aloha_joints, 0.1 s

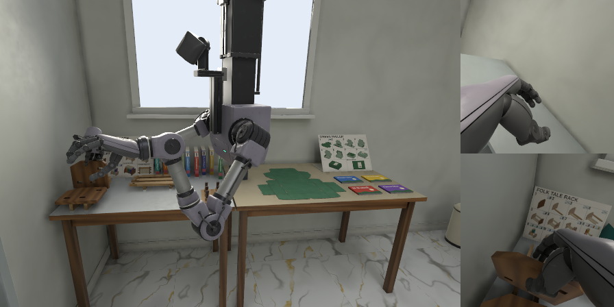R joints 59 15 42 -29 -86 105, 677 -540 979, 38 -8 -92, -34 -94 -6, 40, tips 15 19 124, 23 75 125, 5 74 126, -11 40 66, -27 38 59. L joints 31 12 132 5 -74 -1, 578 314 1222, 78 12 -61, -62 12 -77, 49, tips 15 -15 124, 23 -79 126, 5 -79 125, -14 -80 122, -35 -80 110. Torso joints 419. Base. Camera 476 999 1438, -39 -88 -28, -92 40 2
[0.547, 0.211, 2.302, 0.092, -1.297, -0.012, 0.51, 0.015, -0.015, 0.124, 0.023, -0.079, 0.126, 0.005, -0.079, 0.125, -0.014, -0.080, 0.122, -0.035, -0.080, 0.110, 1.021, 0.256, 0.726, -0.508, -1.507, 1.828, 0.42, 0.015, 0.019, 0.124, 0.023, 0.075, 0.125, 0.005, 0.074, 0.126, -0.011, 0.040, 0.066, -0.027, 0.038, 0.059, 0.419, 0.000, 0.000, 0.000]

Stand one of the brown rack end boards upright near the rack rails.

[0.547, 0.213, 2.302, 0.094, -1.299, -0.010, 0.51, 0.015, -0.015, 0.124, 0.023, -0.079, 0.126, 0.005, -0.078, 0.125, -0.014, -0.079, 0.122, -0.035, -0.080, 0.109, 1.052, 0.255, 0.670, -0.510, -1.490, 1.831, 0.42, 0.015, 0.020, 0.124, 0.023, 0.075, 0.125, 0.005, 0.074, 0.126, -0.012, 0.040, 0.066, -0.027, 0.037, 0.060, 0.419, 0.000, 0.000, 0.000]
